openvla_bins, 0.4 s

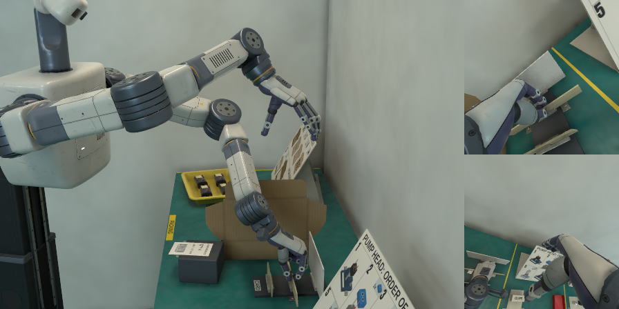R 134 -51 1354, 2 95 31, 97 6 -24, 96, tips 15 -12 123, 21 106 124, 4 106 125, -13 107 122, -28 104 102. L 161 328 1569, 2 95 31, -100 3 -2, 0, tips 15 -41 125, 23 -54 125, 7 -54 126, -10 -40 60, -21 -40 55. Base. Camera 846, -2 -95 -31

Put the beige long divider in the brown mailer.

128 128 128 128 128 128 255 128 128 128 128 128 128 128 128 128 128 128 128 128 128 128 126 67 112 128 150 135 0 128 128 128 128 128 128 128 128 128 128 127 127 128 128 127 128 128 128
